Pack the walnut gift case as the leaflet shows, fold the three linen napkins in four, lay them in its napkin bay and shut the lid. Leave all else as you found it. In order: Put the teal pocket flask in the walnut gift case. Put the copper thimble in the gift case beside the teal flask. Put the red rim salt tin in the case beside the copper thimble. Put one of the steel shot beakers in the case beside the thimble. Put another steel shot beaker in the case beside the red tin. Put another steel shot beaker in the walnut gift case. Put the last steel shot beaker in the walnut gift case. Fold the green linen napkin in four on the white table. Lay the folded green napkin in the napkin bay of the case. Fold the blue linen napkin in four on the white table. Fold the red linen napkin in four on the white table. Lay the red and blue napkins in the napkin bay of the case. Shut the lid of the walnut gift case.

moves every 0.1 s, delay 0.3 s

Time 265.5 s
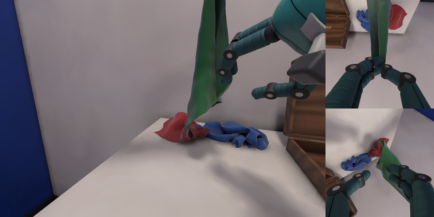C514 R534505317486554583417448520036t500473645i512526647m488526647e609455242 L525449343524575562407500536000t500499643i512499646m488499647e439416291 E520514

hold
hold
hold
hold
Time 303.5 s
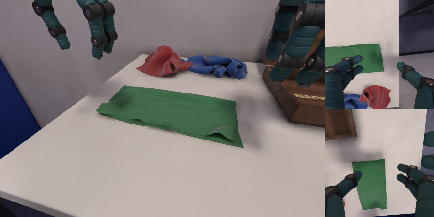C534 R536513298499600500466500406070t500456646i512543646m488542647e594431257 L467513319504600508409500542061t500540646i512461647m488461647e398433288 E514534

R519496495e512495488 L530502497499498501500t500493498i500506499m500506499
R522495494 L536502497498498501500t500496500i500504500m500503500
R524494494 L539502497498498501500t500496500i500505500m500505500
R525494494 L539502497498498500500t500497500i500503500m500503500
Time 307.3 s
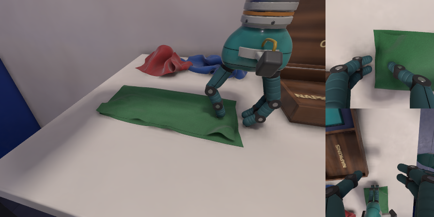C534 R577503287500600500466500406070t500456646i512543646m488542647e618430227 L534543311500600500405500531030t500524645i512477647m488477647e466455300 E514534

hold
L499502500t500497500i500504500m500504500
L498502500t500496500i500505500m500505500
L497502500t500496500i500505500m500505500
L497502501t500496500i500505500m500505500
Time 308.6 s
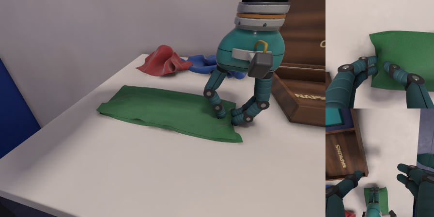C534 R577503287500600500466500406070t500456646i512543646m488542647e618430227 L532543312500600500405500531007t500513645i512489647m488489647e464454300 E514534

L496502501t500495500i500506499m500506499
Lt500495500i500506499m500507499
Lt500498499i500503499m500503499
L498503500t500489494i500511495m500511495
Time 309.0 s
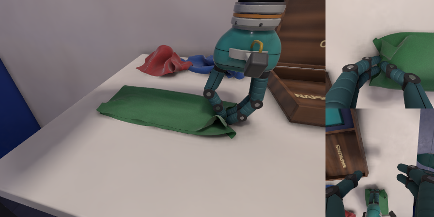C534 R577503287500600500466500406070t500456646i512543646m488542647e618430227 L531543312500600500405500531000t500509646i512494648m488493648e463454301 E514534

Lt500480489i500518491m500518491
Lt500474485i500522488m500522488
Lt500476486
hold
Lt500478487m500519490
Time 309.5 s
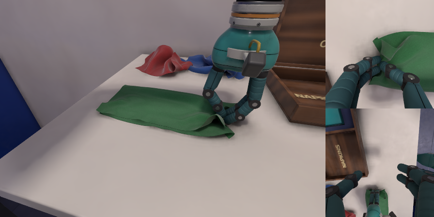C534 R577498287500600500467500406070t500456646i512543646m488542647e619425228 L531538312500600500405500531000t500506645i512495647m488496647e463449301 E514534

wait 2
L498500500
L498497501
L498494501
L499491500
L498491501t500484490m500509495
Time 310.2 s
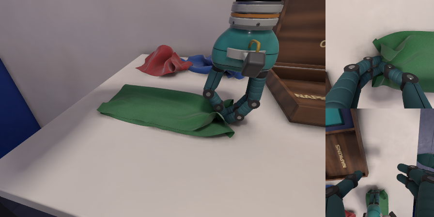C534 R577503287500600500466500406070t500456646i512543646m488542647e618430227 L530542312500600500405500531000t500504644i512496647m488498646e462454301 E514534

L499491501
L499491500
L499491500
L499492501
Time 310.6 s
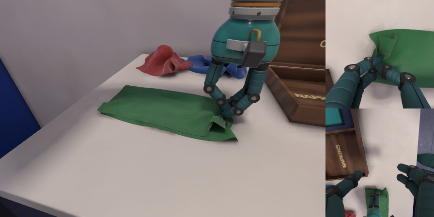C534 R577503287500600500466500406070t500456646i512543646m488542647e618430227 L529539312500600500405500531000t500499642i512497647m488506642e461451301 E514534

L499494501
L500496500
hold
R500500500
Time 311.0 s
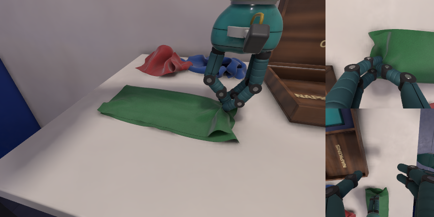C534 R577503287500600500466500406070t500456646i512543646m488542647e618430227 L529535313500600500405500531000t500499642i512497647m488506642e460449301 E514534

hold
L500501500
L501503499
L502506499
L503507499
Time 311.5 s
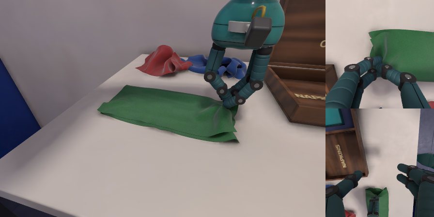C534 R577503287500600500466500406070t500456646i512543646m488542647e618430227 L529534312500600500405500531000t500499642i512497647m488506642e460449301 E514534

L504508499
L504508499
L503508499
L503507498
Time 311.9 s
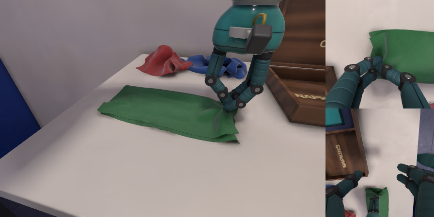C534 R577503287500600500466500406070t500456646i512543646m488542647e618430227 L530537312500600500405500531000t500499642i512497647m488506642e462451301 E514534

L503506499
L502503500
hold
hold
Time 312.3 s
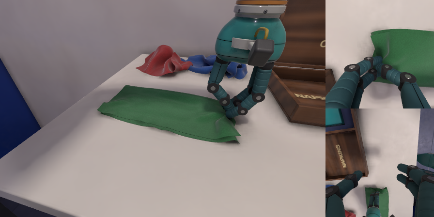C534 R577503287500600500466500406070t500456646i512543646m488542647e618430227 L531540311500600500405500531000t500499642i512497647m488506642e463453300 E514534

Lt500490493i500515492m500504497
Lt500511502i500494499m500486503
Lt500534504i500476500m500463505
Lt500541505i500461500m500458505
Lt500536505
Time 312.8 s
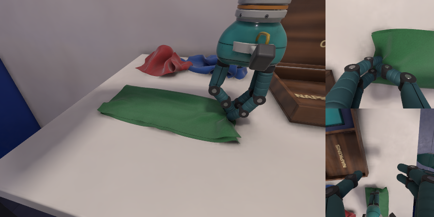C534 R577503287500600500466500406070t500456646i512543646m488542647e618430227 L532541311500600500405500531000t500500641i512497646m488504642e464453300 E514534

Lt500519500m500478500
hold
hold
hold
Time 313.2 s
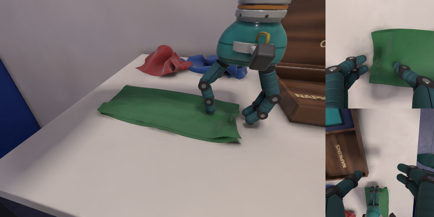C534 R577503287500600500466500406070t500456646i512543646m488542647e618430227 L532540311500600500405500531060t500539646i512460647m488464647e464453300 E514534

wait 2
L500499500
hold
L499498500
hold
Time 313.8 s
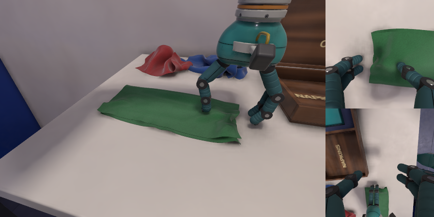C534 R577503287500600500466500406070t500456646i512543646m488542647e618430227 L532540312500600500405500531068t500543646i512458647m488458647e464453300 E514534

hold
L500499500
hold
L499498500
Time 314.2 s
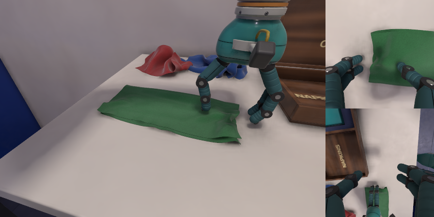C534 R577503287500600500466500406070t500456646i512543646m488542647e618430227 L531540311500600500405500531068t500543646i512458647m488458647e463453300 E514534

hold
L499499501
hold
L500499500
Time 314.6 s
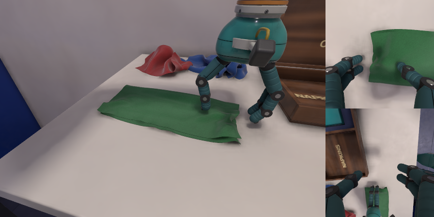C534 R577503287500600500466500406070t500456646i512543646m488542647e618430227 L531539312500600500405500531068t500543646i512458647m488458647e463452300 E514534

L499499500
L499498500
hold
L500499500
L499499500
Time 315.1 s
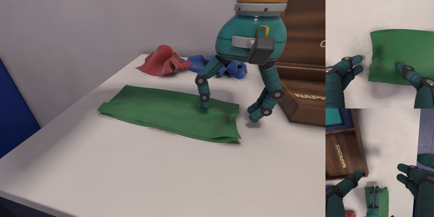C534 R577503287500600500466500406070t500456646i512543646m488542647e618430227 L531539312500600500405500531068t500543646i512458647m488458647e462452301 E514534

hold
L499499500
hold
hold
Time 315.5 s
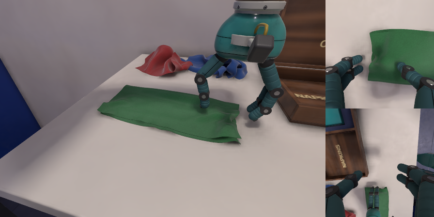C534 R577503287500600500466500406070t500456646i512543646m488542647e618430227 L531538312500600500405500531068t500543646i512458647m488458647e462451301 E514534

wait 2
R500500500500502500500t500499500i500501500m500502500 L499497501
R499500500500503500500 L497493501
R498500501500506500500m500501500 L495488501
R497500501500508500500 L493483501
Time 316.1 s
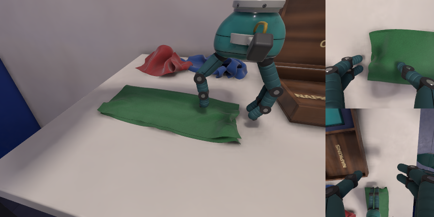C534 R577503287500600500465500406070t500456646i512543646m488543647e618430227 L530538312500600500405500531068t500543646i512458647m488458647e462451301 E514534

R496500501500511500500e497496502 L491478501
R494500501500513500500e495495504 L488475501
R491501503500514500500e494496507 L482476502500501500500
R488503505500515500500e493498511 L476479503500502500500
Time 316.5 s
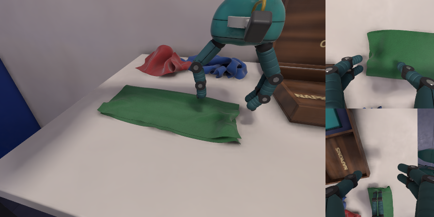C534 R576503287500600500454500411071t500455646i512544646m488544647e618429228 L527530312500600500405500531068t500543646i512458647m488458647e458446301 E514534

R482505508500515500500e491498515 L468484504499503500500
R478505510500516501500e487497519 L462488505499505500500
R476506511500516501500 L459490506500505501500
R475506511500516500500 L458491506500505501500
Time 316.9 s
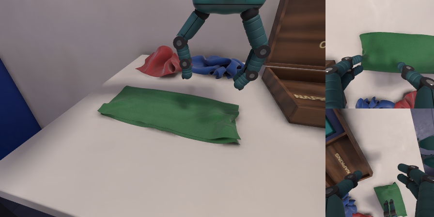C535 R573504291500600500436500423071t500455646i512544646m488544647e617428234 L520521315501600500406500534068t500543646i512458647m488458647e449439302 E514534

R475506511500516500500 L458492506500505500500
R475506511500516500500 L457493505499506500500e461492493
R475506511501516500500 L457492505499506501500
R475506511501515500500e480497518 L458492506500505501500
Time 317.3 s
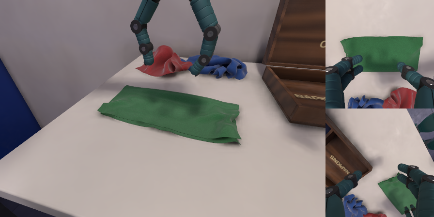C534 R560507294500600500419500441071t500455646i512544646m488544647e608427242 L499518316501600500409500541068t500543646i512458647m488458647e429436300 E514534

R475506512500515501500e479497518 L457492506500505500500
R475506511500516501500 L457492505500505500500
R475507511500516500500 L457494505499505501500
R475505512501516500500 L459492506500506500500
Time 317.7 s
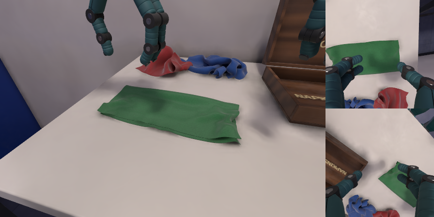C534 R549509299500600500408500461071t500455646i512544646m488544647e599426250 L481514319501600500413500549068t500543646i512458647m488458647e412434295 E514534

R472507513500516500500 L461492505500506500500
R469509514500516500500 L465493504500506500500
R467510515500515500500e468504518 L474495503500505501500
R467510515500513501500e467505517 L483496501500505501500
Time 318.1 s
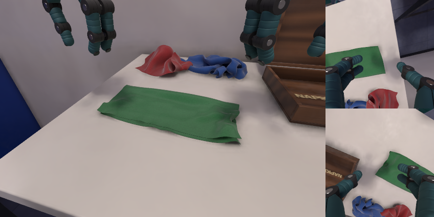C534 R538512305500600500401500485071t500455646i512544646m488544647e589428258 L463511321501600500417501556068t500543646i512458647m488458647e397434288 E514534

R467510516501512501500 L489497500500505500500
R467512515500511500500 L492498499499505500500
R467510516501511500500 L492497500500505500500
R467510516501511500500 L492497500500505500500
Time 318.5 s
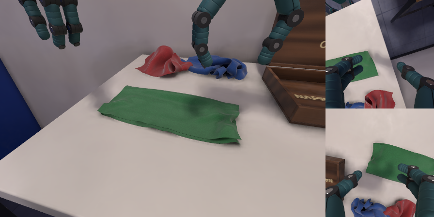C534 R519518314499600500400499508071t500455646i512544646m488544647e570432267 L450511325500600500423500564068t500543646i512458647m488458647e387436289 E514534

R469512515500511500500e466513510 L493498499500505500500
R472515513500510500500e468514509 L494498500500504500500
R479519510501507500500e477515507 L495499500500503500500
R487524506501504501500e486517505 L497499500500502501500
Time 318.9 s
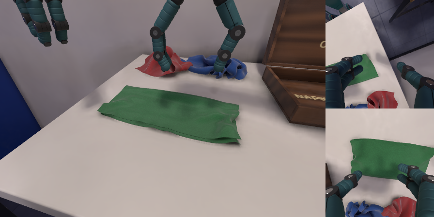C534 R505523321500600499403500525071t500455646i512544646m488544647e556438273 L447509325501600500428500570068t500543646i512458647m488458647e384436287 E514534

R494522503501502501500e492514503
R498520501e496512503 L500499500
R499517500
R500510500
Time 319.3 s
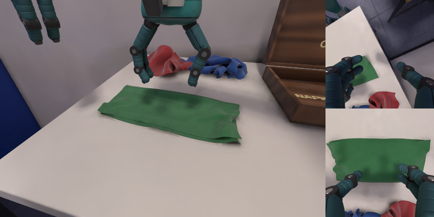C534 R503530321499600500405500530072t500455646i512544646m488544647e553443274 L449507321500600500429500571068t500543646i512458647m488458647e388434281 E514534

R500503501
hold
hold
hold
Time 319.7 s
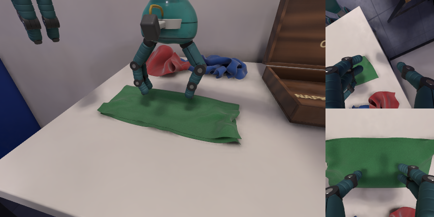C534 R502535321499600500405499530072t500455646i512544646m488544647e552446275 L449507321500600500429500570068t500543646i512458647m488458647e388434281 E514534

R501503499500501500500
R501507499
R501510499500501500500
R500512499500501500500
R500512499500501500500
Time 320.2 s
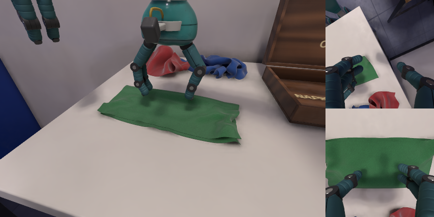C534 R503536321499600500405499531072t500455646i512544646m488544647e552447275 L449507321500600500429500570068t500543646i512458647m488458647e388435281 E514534

R500510499500501500500
R500507499
R500506500
R500506500
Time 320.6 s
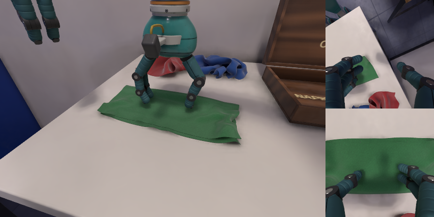C534 R503541321499600500405499532072t500455646i512544646m488544647e552450275 L449507321500600500429500570068t500543646i512458647m488458647e388435281 E514534

R500505500
hold
hold
hold
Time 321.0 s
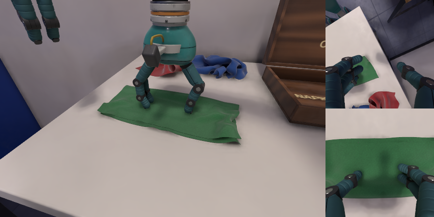C534 R503543321499600500405499532071t500455646i512543646m488544646e552452276 L449507321500600500429500570068t500543646i512458647m488458647e388434281 E514534

Rt500504500i500496500m500496500
Rt500512500i500488500m500488500
Ri500488500m500488500
Rt500511500i500489500m500489500
Rt500510498i500493499m500493499
Rt500519495i500486497m500486497
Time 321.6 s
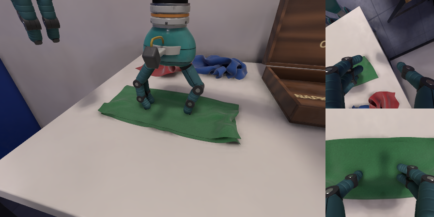C534 R503543321499600500405499532059t500461646i512537646m488537647e552452276 L449507321500600500429500570068t500543646i512458647m488458647e388435281 E514534

Rt500525492i500481495m500481495
Rt500517495i500486497m500486497
Rt500505500i500493500m500493500
Rt500497503i500499502m500499502
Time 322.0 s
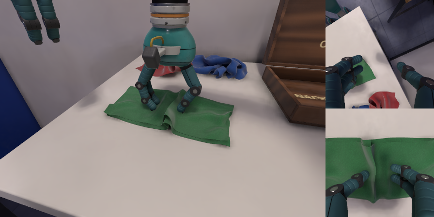C534 R503544321499600500405499532029t500478643i512524645m488524645e552452276 L449508321500600500429500570068t500543646i512458647m488458647e388435281 E514534

R500500500t500495504i500501502m500501502
Ri500501502
Rt500497502i500501501m500501501
Rt500497502i500501501m500501501
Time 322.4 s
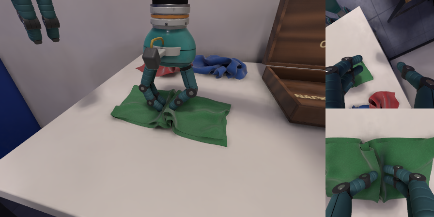C534 R503544321499600500405499532011t500486642i512515644m488515644e552452276 L449507321500600500429500570068t500543646i512458647m488458647e388434281 E514534

Rt500497502
Rt500497502i500501501m500501501
Rt500501500i500498500m500497500
Rt500509496i500491497m500491497
R500503500t500517492i500485494m500484494
R500503500t500518492i500485494m500484494
Ri500487495
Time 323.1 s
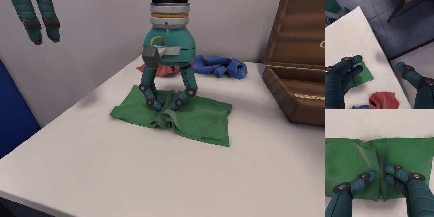C534 R503544321499600500405499532012t500486644i512515646m488515646e552452276 L449507321500600500429500570068t500543646i512458647m488458647e388435281 E514534

Rt500515493
Rm500487494
Rt500515492i500487494m500486494
hold
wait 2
